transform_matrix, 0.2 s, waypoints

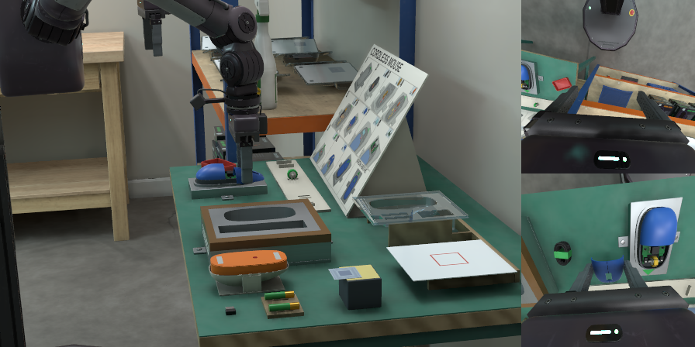R 398 -455 65, 0 1 -100, 14 99 0, 57. L 308 6 258, 0 0 -100, 0 100 0, 110. Base. Camera -25 -2043 535, 27 92 -28, 96 -28 -3
right matrix: -0.990 0.140 -0.004 0.398 0.140 0.990 0.006 -0.455 0.005 0.005 -1.000 0.065; gripper: 0.057
left matrix: -1.000 0.000 -0.002 0.308 0.000 1.000 0.002 0.006 0.002 0.002 -1.000 0.258; gripper: 0.110
base: 0.000 0.000 0.000

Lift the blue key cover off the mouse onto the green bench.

right matrix: -0.990 0.140 -0.003 0.398 0.140 0.990 0.002 -0.465 0.004 0.001 -1.000 0.035; gripper: 0.051
left matrix: -1.000 0.000 -0.001 0.308 0.000 1.000 0.003 0.006 0.001 0.003 -1.000 0.258
